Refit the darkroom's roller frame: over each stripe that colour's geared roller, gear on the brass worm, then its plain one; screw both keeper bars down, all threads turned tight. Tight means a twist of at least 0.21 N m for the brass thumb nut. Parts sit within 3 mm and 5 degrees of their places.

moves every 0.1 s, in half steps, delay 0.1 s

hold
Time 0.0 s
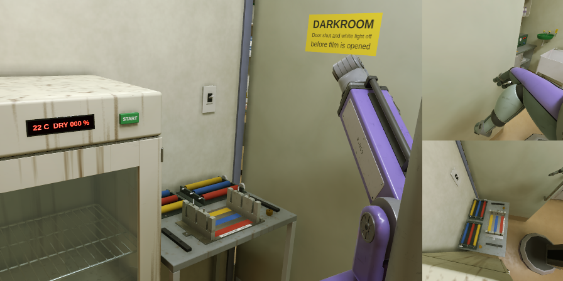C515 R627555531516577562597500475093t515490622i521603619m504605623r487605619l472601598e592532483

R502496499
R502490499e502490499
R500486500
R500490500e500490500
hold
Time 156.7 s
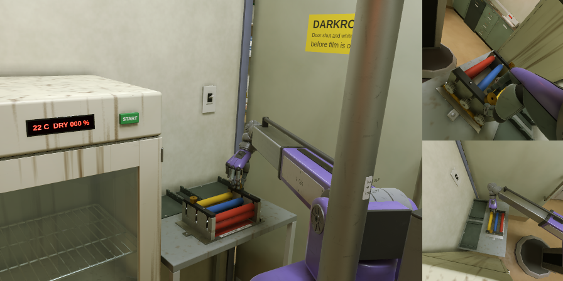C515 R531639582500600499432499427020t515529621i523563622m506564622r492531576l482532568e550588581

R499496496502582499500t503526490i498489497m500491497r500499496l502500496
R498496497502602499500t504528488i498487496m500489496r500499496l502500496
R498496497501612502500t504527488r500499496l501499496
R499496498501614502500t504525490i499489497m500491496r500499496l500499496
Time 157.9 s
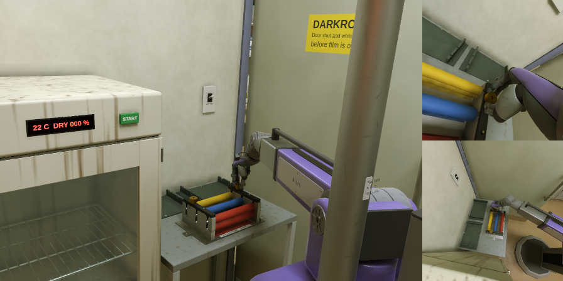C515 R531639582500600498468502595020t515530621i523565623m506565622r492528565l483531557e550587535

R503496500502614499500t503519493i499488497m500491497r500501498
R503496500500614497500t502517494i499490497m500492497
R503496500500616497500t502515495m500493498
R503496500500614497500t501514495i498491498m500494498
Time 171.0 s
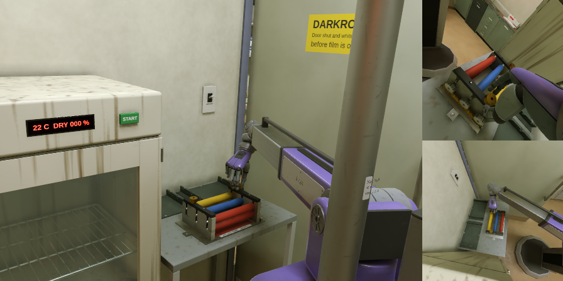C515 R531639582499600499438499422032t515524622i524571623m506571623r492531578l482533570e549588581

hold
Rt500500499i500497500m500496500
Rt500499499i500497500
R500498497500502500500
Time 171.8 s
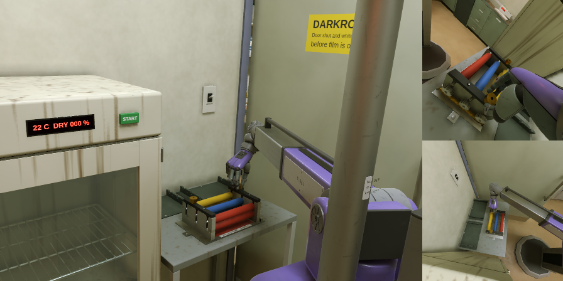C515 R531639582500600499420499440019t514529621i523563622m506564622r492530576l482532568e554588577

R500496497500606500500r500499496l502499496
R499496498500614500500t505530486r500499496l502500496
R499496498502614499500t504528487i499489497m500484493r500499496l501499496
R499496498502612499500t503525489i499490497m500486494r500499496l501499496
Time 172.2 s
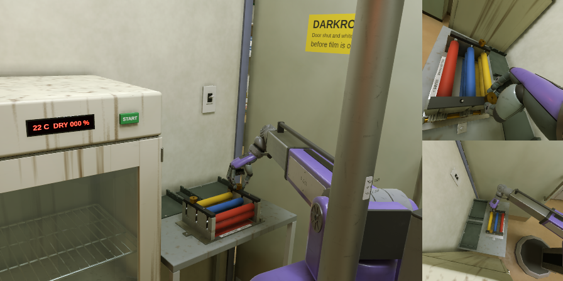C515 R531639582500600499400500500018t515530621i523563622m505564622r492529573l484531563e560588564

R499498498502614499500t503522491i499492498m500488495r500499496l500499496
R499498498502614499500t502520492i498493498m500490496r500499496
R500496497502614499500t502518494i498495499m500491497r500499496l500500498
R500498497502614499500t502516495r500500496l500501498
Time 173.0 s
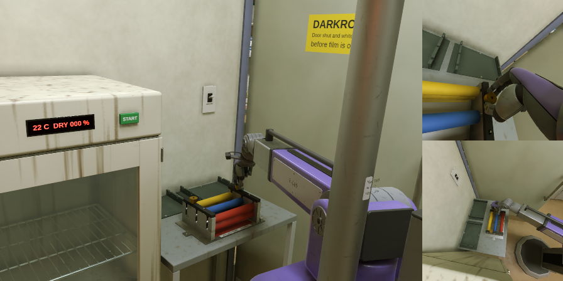C515 R531639583499600499497501600020t515530622i523565622m506565623r492528565l483531557e544587532

R503498500500614497500m499490496
R503498500500614497500
R503498500499614496500
R503498498499614496500i499495499m500492497r499500498
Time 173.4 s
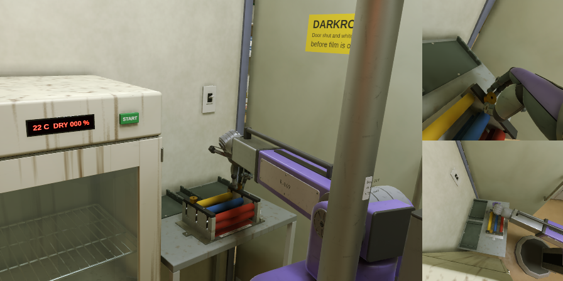C515 R531639583498600499566502575020t515530622i523565622m506564623r492529564l483531557e527587535

R503496498498616497500
R503496498499616498500t500514495
R503498498499614498500
R503498498499612498500
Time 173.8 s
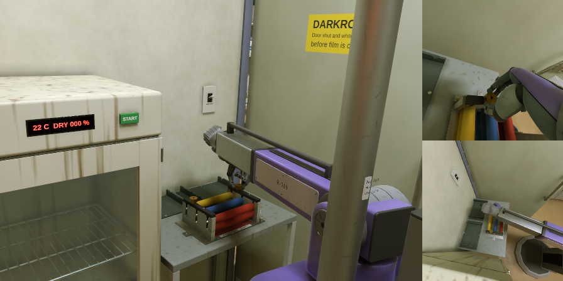C515 R531639583499600500600501506020t515530622i523565622m506564622r492529564l483531556e514587551

R503496498497590500500
R503496498497550500500
hold
Rt501516495
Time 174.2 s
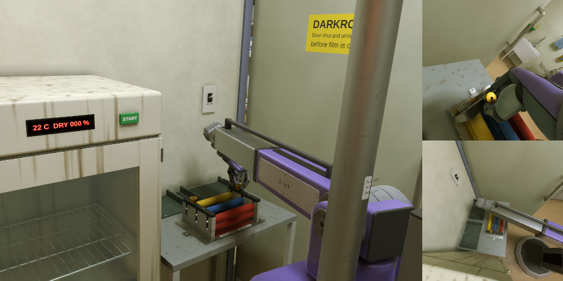C515 R531639583500600500590500457020t515529622i523564622m506564622r492529564l483531556e513588567

hold
R502498499500500500500
hold
hold
hold
R502498499500500500500
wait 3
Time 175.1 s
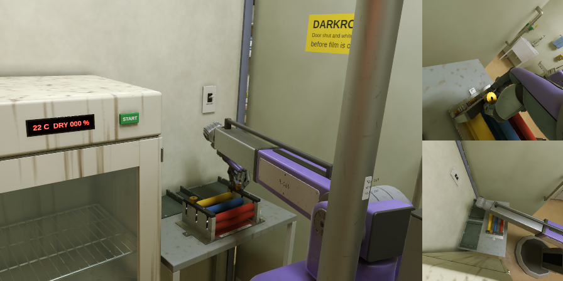C515 R531639583500600500590500457020t514529622i523564622m506564622r492529564l483531556e513588568

Rt501515495
R503498498500496500500t500507498i500498500m500497499r500500499
R503498498498490501500t500499500i500501500m500501500r500500501
R502498496498472501500r499500500
R503498498501452502500i500501500m500501500r500500499
R500498497501424502500t499500500i500501500m500501500r500500499
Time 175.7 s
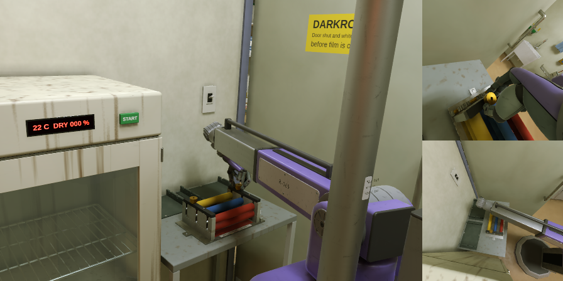C515 R531639583500600499593500464023t515527622i524565622m506565623r492529565l483531557e513588566

R502498499501402502500t499499500i500502500m500502500
R500498497500388500500t499497499i500503500m500504500
R502498499503386500500i500502500m500503500
R500498500503386500500t500498500m500503500r500500502l500500502
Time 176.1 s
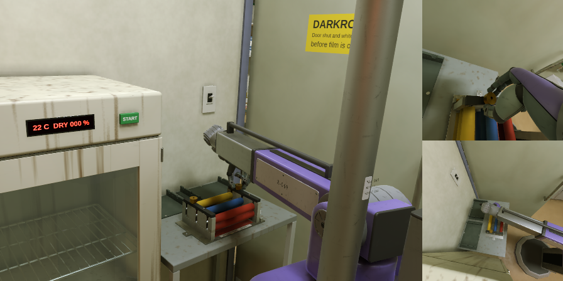C515 R531639583500600498594501533028t514525622i524568622m506568623r492529565l483531557e517588545

R500498500503386500500i500501500m500502500r500500503l500500506
R500498497501386502500i500502500r499502509l500500510
R499496496502384503500l500500505
R500496497502386503500t501501500i500502500r500501504l500500505
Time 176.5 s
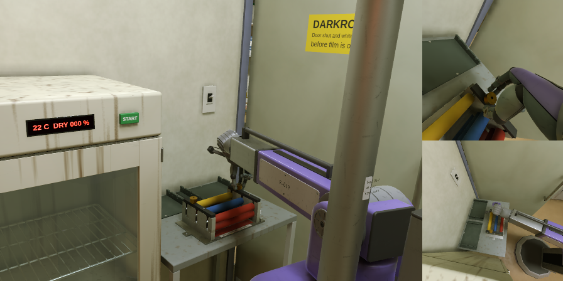C515 R531639583501600498553502585031t514523622i524569622m506570623r492529569l482531562e527588534

R502496499502386503500r500501503l500500504
R502496499502384503500r500501503
R503496500502386503500r500501503l500501502
R502496499501388504500l500501502
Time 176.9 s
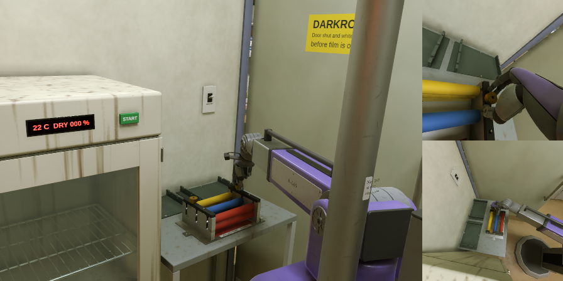C515 R531639582501600498478502597031t515524622i524571622m506571623r492531576l482531567e545587532

R502496499501386504500r500500501l500501502
R502496499501384504500l500501503
R503496500501384504500l500501502
R500496500500384503500
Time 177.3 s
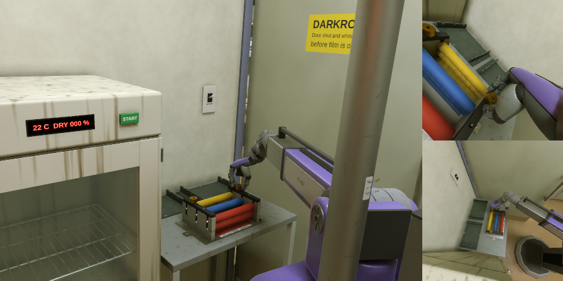C515 R531639582501600499417501555031t515524622i524571622m506571623r492531578l482532570e558588545

R502498499500386503500
R502498499498384501500
R502498499497384502500
R502496499498384501500
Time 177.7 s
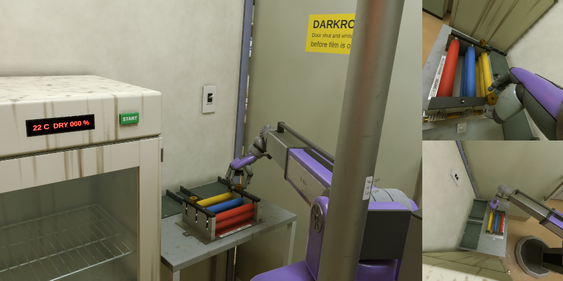C515 R531639582500600501402500481031t515524622i524571622m506571623r492531578l482532570e559588565

R502496499498394501500
R502496499497430500500
R500496500497468500500
hold
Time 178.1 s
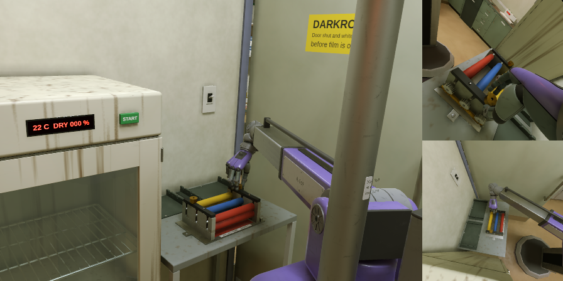C515 R531639582499600500436500423031t515524622i524571622m506571623r492531578l482532570e550588580

hold
hold
Rt500503500m500497500
Rt500505500i500498500m500495500
hold
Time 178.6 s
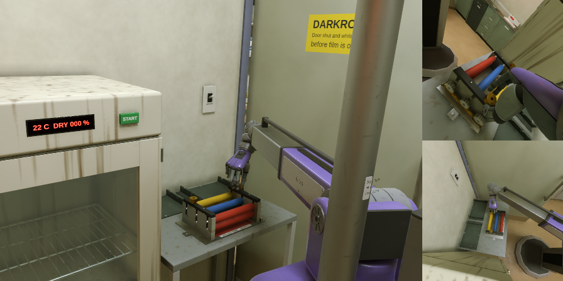C515 R531639582500600499438499421031t515525622i524571622m506570623r492531578l482532570e549588581

R500498497500502500500t500499500m500497500
Ri500498500
R500498497500508500500
R502498499500528500500
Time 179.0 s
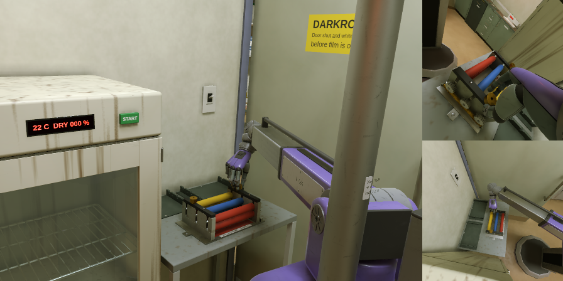C515 R531639582500600499437499422027t515525622i524568622m506565623r492531578l482532570e549588581

R502498499500554500500i500498501
R500498497500582500500
R500498497500602500500t500502500
R500498497500612500500t501511498i500496499m500495499r500500498l501500499
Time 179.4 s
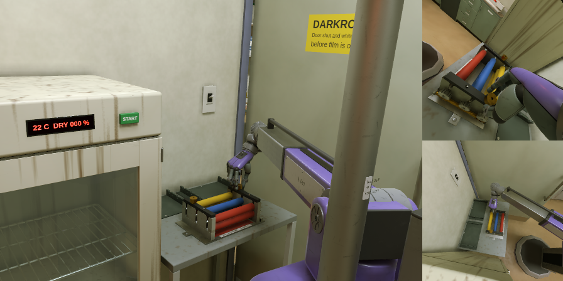C515 R531639582500600499416499446026t515525622i524567623m506565623r492531578l482532570e555588576

R502498499502614499500t502521494i499491498m500490497r500499496l501499497
R500498500502614499500t502522492i499491497m500488495l502499496
R499496498502614499500t503519493i499493498m500489496r500499496l502499496
R499496498503612500500t503517494r500499496l502500496
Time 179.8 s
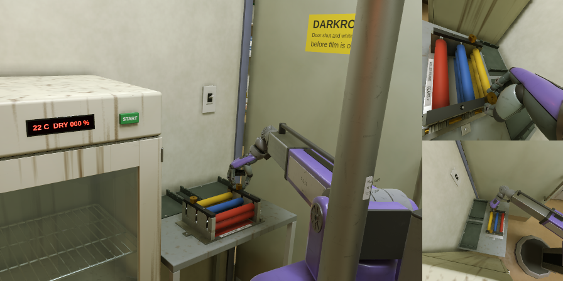C515 R531639582500600498402501519020t514529622i524564623m506564623r492531575l482531568e561588556

R500496497503614500500r500499496l501499496
R502496499502614499500t503516495r500499496l501499496
R500496500502614499500r500499496l501499496
R500496500500612497500t502514496i499494499r500499496
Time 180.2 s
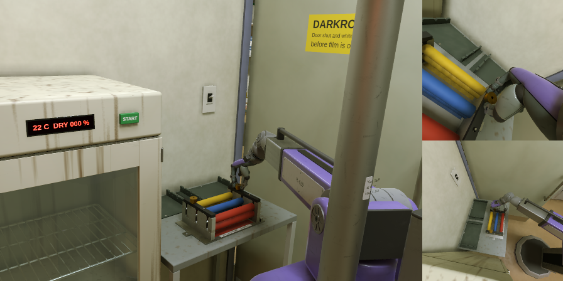C515 R531639582499600498443501582020t515529622i524564623m507564623r492529571l483530562e554588538

R500496497500612497500t502514496m499491497r500499496l500500498
R502496499502612496500t502513496r500499496l500501498
R502496499502612496500t502511497i499495499m499492497r500500496
R502496499500614497500t501508498i499496499m500493498l500501499
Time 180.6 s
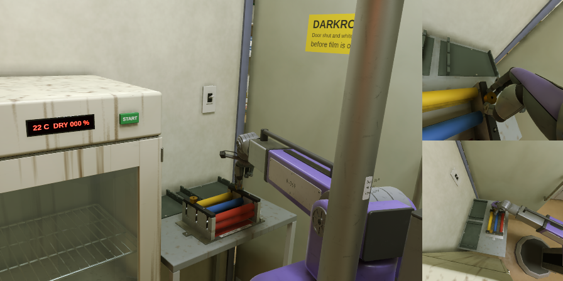C515 R531639583499600498515502599020t515529622i524565623m506564623r492528567l483530559e538587531

R502496499500614497500t501507498i499497499m500494498
R503496500499614496500t500506498i499498499m500495498r499501498l501500501
R504496499498614497500i499497499r499501499l501500502
R503496498498614497500t500508498m500494498l501500503
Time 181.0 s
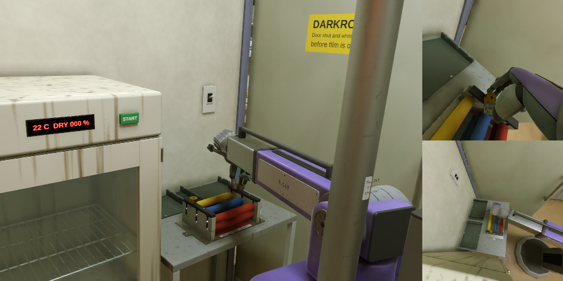C515 R531639583499600500580501560021t516528622i524565623m506564623r492529565l483531557e521588540

R503496498499614498500t501513496i500495499m500493497l501500502
R503496498499612498500t502517495i499493499m499491497r500500498l500500501
R503496498498606497500r500500497l501500500
R503496498496572498500i499494499l500500499
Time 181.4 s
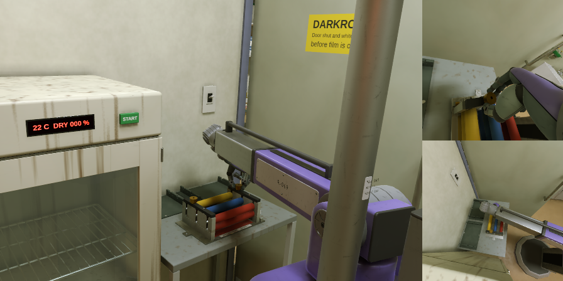C515 R531639583499600501599501488020t515528622i524564622m506563623r492529566l483531558e513588558

Rt501515495i500496499m500494497
Rt501512497i500497500m500495498
Rt501509497i500498499m500496498
Rt501508498i500499500m500497499l501500501
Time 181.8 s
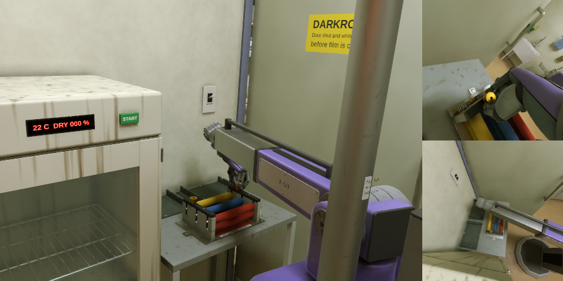C515 R531639582500600500591500458020t515528622i524564623m506562623r492529564l483531557e513588567

Rt500504499m500498500
R502498499500498500500t500501500i500500499m501500500r500500501l499500500
R502498499500484500500t500501500i500501500m500501500r500500501l499500500
R502498499500464500500t500500499i500502500r500500499l501500500
R502498499500438500500m500501500r500500499l501500500
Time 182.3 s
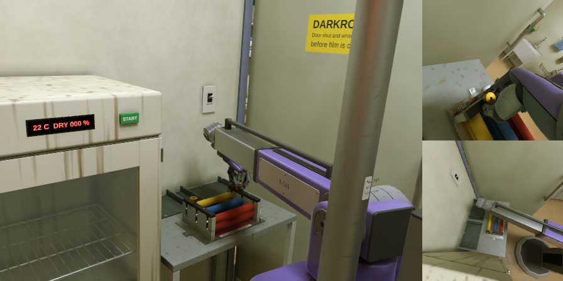C515 R531639582500600499592500461023t515526623i524564623m506563623r492529565l482531557e513588566

R500498500501410502500t500499500i500502500m500502500
R500498500501392502500t500495500i500505500m500506500r500500501l500500501
R502498499501384502500t500497500m500508499r500500505l500500502
R502498499503384500500t500499500m500505500r499501510l500501508
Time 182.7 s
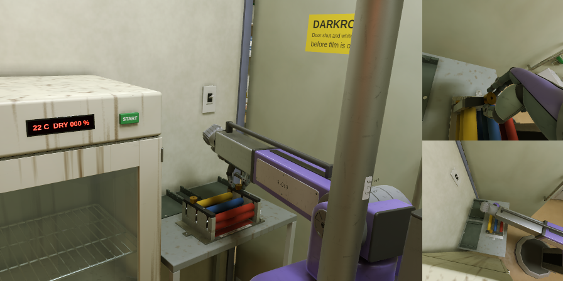C515 R531639583499600499599501515027t516525622i524567623m506566623r492529565l482531557e514588552

R500498497503384500500l500500510
R500498497503384500500i500501500r499502507l500501509
R500496497502384503500r500501503l500501507
R502496499502384503500r500501503l500502504
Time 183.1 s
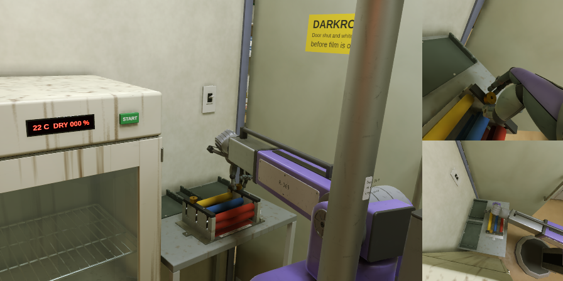C515 R531640583500600498560501580032t516523622i524570623m506571623r491530575l482531566e526588535

R502496499502386503500l500501502
R502498499502386503500l500501502
R502496499502384503500
R502496499501384504500
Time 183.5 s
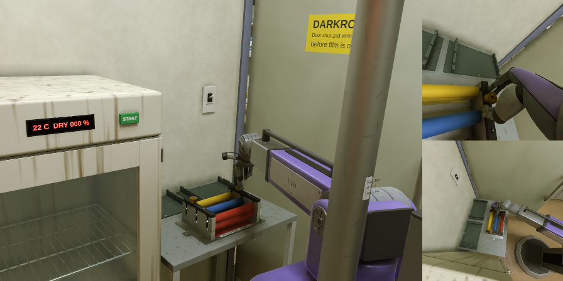C515 R531640582501600498485502599033t516523622i524571623m506571623r491531578l482532570e544588532

R500496500501384504500
R500496500501382504500
R500496500500382503500
R502496499498384504500
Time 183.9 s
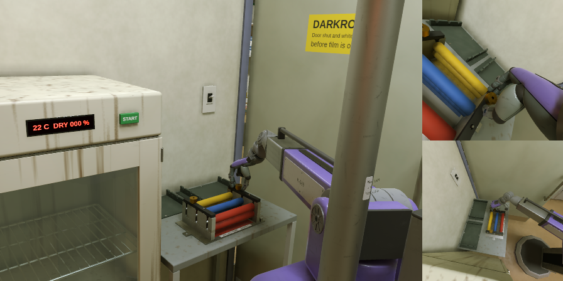C515 R531639582501600500420501559033t516523622i524571623m506571623r491531579l482532570e557588544

R502496499498382504500
R502496499498384504500
R502496499498384501500
R502498499498406501500
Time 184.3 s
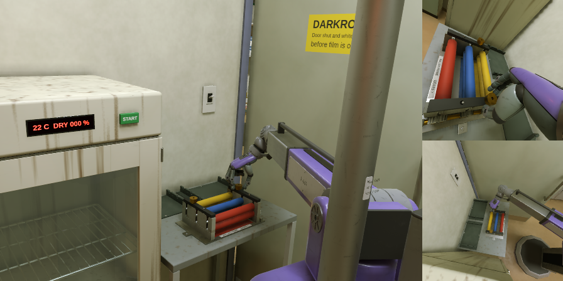C515 R531639582500600500401500485033t516523622i524571623m506571623r491531579l482532570e560588564

R502496499497448500500
hold
R500496497
R500498497498500501500
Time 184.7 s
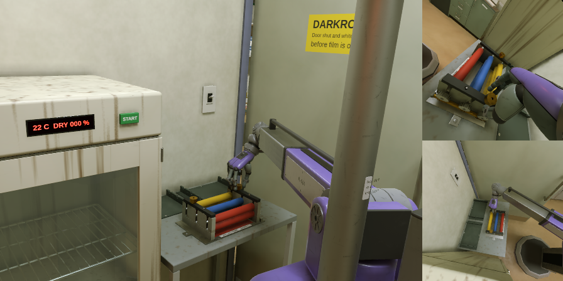C515 R531639582500600500416500446033t516523622i524571623m506571623r491531579l482532570e555588575

hold
R502498499
Rt499502500i500497500m500498500
Rt499505500i500494500m500494500
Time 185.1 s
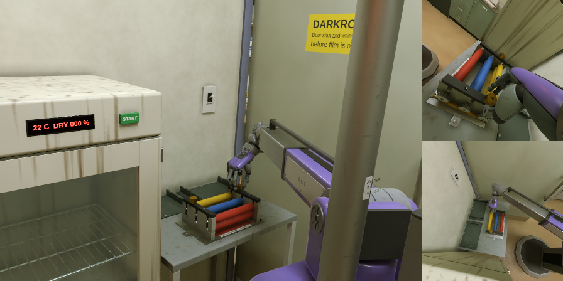C515 R531639582500600499416499446033t516523622i524571623m506571623r491531579l482532570e555588576

Rt500505500i500494500
R502498499500502500500t500505500m500496500
Rt501507498i499497499m500497499r500500498l501500500
Rt502515495i499493498m500494497r500499496l501499497
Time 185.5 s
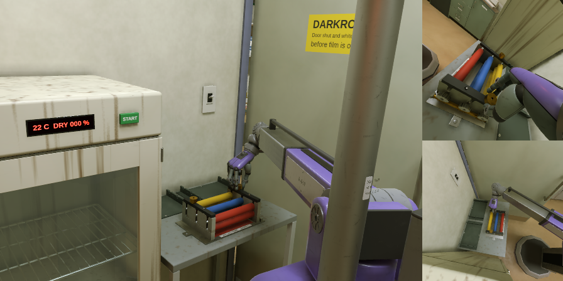C515 R531639582500600499416499446023t515527622i524565623m506566623r491531579l482532570e555588576

R499498498500506500500t502515494m500493496l502499496
R499498498500528500500t501515495i499493499m500492497r500499496l502499496
R498496497502556499500r500499496l502499496
R500496497502584499500t501519493i499491498m500490497r500499496l501499496
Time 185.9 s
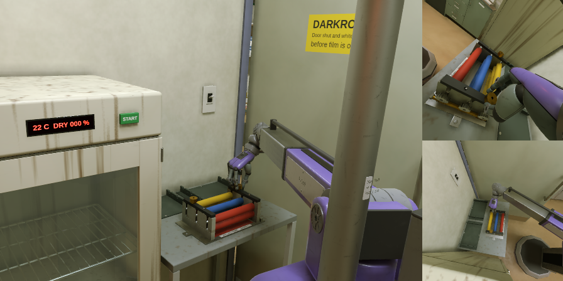C515 R531639582500600499412499452020t516529621i524563623m506565622r491530575l483531566e556588574

R499498498502602499500t501517494i499493498m500492497r500499496l501499496
R499498498500612500500r500499496l501499496
R499496498500616500500r500499496
R500496500502616499500t502516495m499492497r500499496l500500498
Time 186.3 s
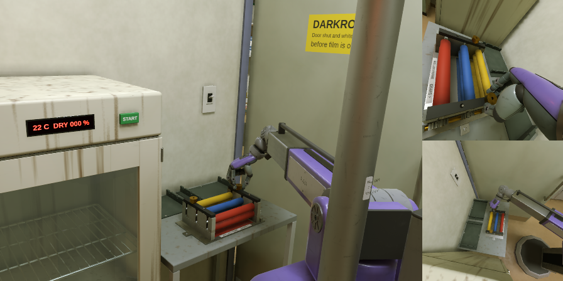C515 R531639582500600499401500514019t515529622i524562623m507565622r492529571l484530561e561588558

R502498499502614499500i499494499r500499496
R502498499502614499500
R502498499502614499500t502514495r500500496l500501499
R502498499502614496500t502512496i498494498m500493498
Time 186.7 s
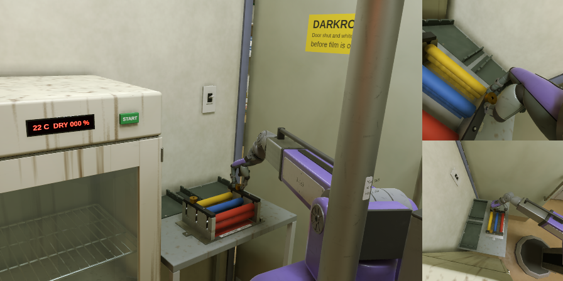C515 R531639582499600498440501580019t515530621i524563623m506566623r492528568l484530558e554588538

R503498500502616496500t502510497i499495498m500494498l500501499
R503496500500614497500t501508498i499496499m500495499r500500497
R503496500500614497500i499495499m500494498
R503496500500616497500t501512496i498493498m500492497r500501498
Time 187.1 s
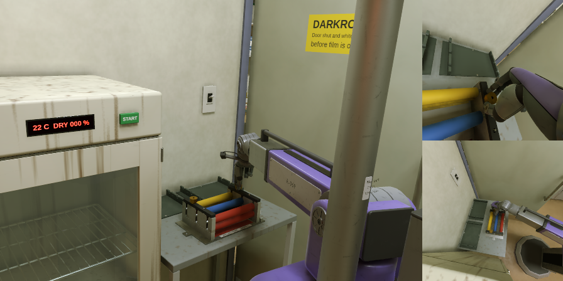C515 R531639583498600499522502597020t516530622i524564623m506566623r492528565l483531556e534588532

R504498499499616496500i498493498r500501498
R504496499499616496500t501511497m500493498
R503496498498614497500t500512496m500493498
R505496497499614498500t500514495i499492498m500492497
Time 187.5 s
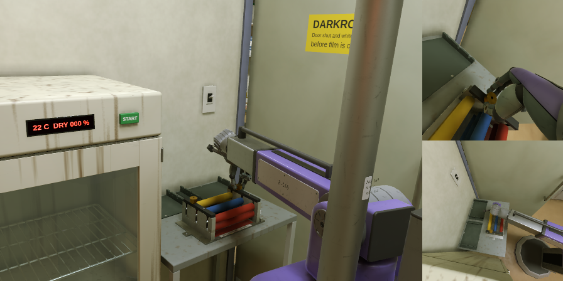C515 R531639583499600500585501553020t516529622i524563622m506565623r492529564l483531556e518588544

R505496497499614498500
R505496497499614498500t499514495i499493498m500493497
R505496497497606500500i498494499
R502496496497570500500t500513496i498495499m499494498
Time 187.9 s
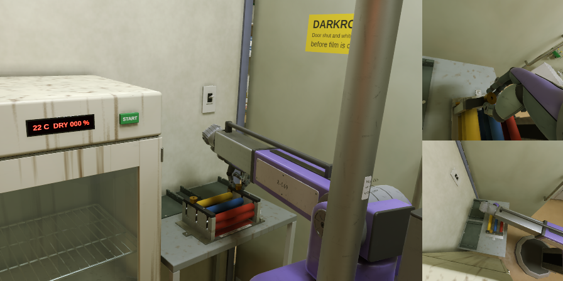C515 R531639583499600500599501488019t516529622i524563622m507565622r492529564l483531556e513588559

R502496496497532500500t501516495i498494499m499493498
hold
Rt501514496m500494498
R502496496500498500500t501513496i499495499m500495498
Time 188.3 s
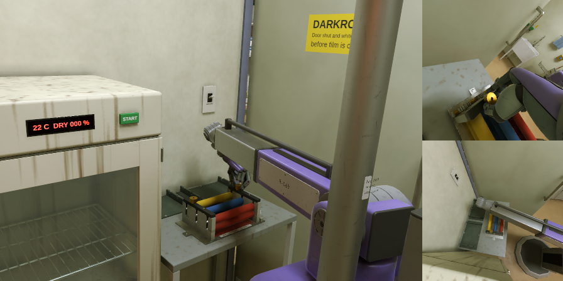C515 R531639583500600499590500457020t515529622i524562623m506564623r492529564l483531556e513588568

Rt501511497i499496499m500496498
Rt500510497i499497499m500497498
R502498499500500500500t500509497
Rm500497499
hold
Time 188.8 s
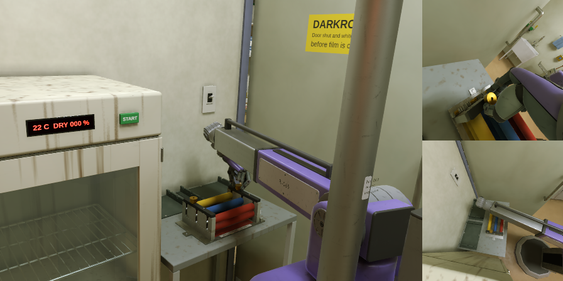C515 R531639583500600499590499457020t515528622i524563623m506565622r492529564l483531556e513588568

hold
R502498499500500500500
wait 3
R502498496501496502500t500506498i500498499m500497499
R501496494501490502500t500502500i500499500m500499500r500500499
R501496494501472502500t500499500i500501500m500501500r500501500l499500500
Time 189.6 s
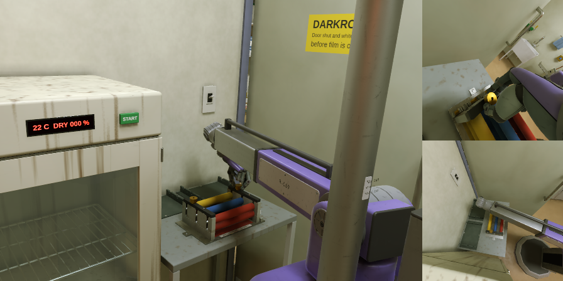C515 R531640583500600500591500458021t515528622i524563622m506565623r492529564l483531556e513588568

R502496496500452500500r499500500l499500500
R500498497500426500500t499499500i500501500m500502500r499500500l501500500
R500500500500406500500i500501500m500502500r500499500l501500500
R500500500501394502500t499497500i500504500m500504500
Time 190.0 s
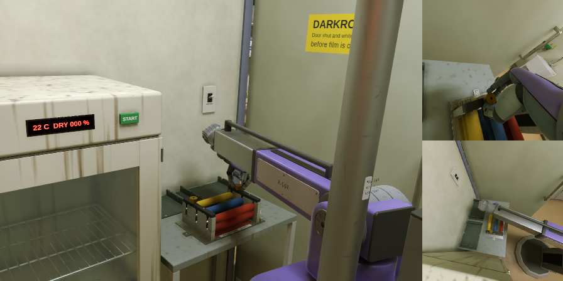C515 R531639583500600499600500502025t515526622i524565623m506567623r492529564l483531556e513588555

R502498499501392502500t500497499
R500496497501392502500t500498499i500503500r500500502l500500502
R500498497503392500500i500503500m500501500r500500505l500500506
R500498497503392500500t500501500m500501500r499502509l500501510
